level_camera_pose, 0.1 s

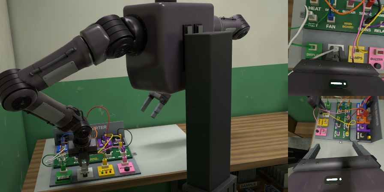R 1 398 1378, -60 77 -24, -38 0 93, 110. L -270 549 1196, -11 88 46, 98 1 21, 17. Base. Camera 1442, -1 23 97, 100 5 0
R500599595440577476462500593110 L432637549489588546598501521017 B500500500

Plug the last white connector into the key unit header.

R500599594440577476462499593110 L432637549489588546598501521028
